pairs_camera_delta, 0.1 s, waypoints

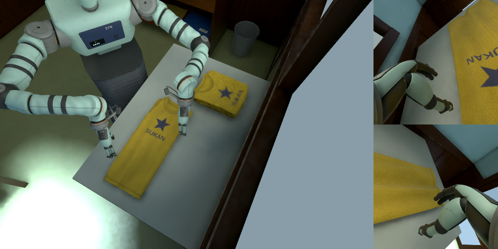R -310 92 875, 0 42 91, 18 89 -41, 63, tips 13 2 104, 18 78 105, 3 78 105. L -19 4 915, -1 42 91, -1 -91 42, 64, tips 12 -1 104, 18 -77 105, 3 -78 105. Base. Camera 912, 1 -42 -91

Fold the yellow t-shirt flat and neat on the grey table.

R: position x=+24 y=-21 z=+10 rotation rx=-0.1 ry=+3.4 rz=+7.1 grip=+1 thumb thumb_x=+0 thumb_y=+0 thumb_z=+0 index index_x=+0 index_y=+0 index_z=+0 middle middle_x=+0 middle_y=+0 middle_z=+0 | L: position x=-22 y=+21 z=-9 rotation rx=-0.4 ry=+5.5 rz=+11.8 grip=+1 thumb thumb_x=+0 thumb_y=+0 thumb_z=+0 index index_x=+0 index_y=+0 index_z=+0 middle middle_x=+0 middle_y=+0 middle_z=+0
